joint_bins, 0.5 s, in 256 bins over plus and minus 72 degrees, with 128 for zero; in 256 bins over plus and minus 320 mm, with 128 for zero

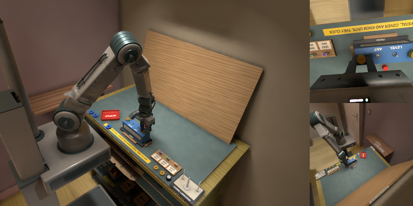R joints 40 34 31 132 -45 24 -153, 416 -85 911, 0 0 -100, -2 100 0, 26. Torso joints 595. Base. Camera -179 -739 1700, 59 58 -56, 73 -68 7

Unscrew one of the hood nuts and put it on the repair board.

122 127 121 128 135 125 143 96 128 128 128 128
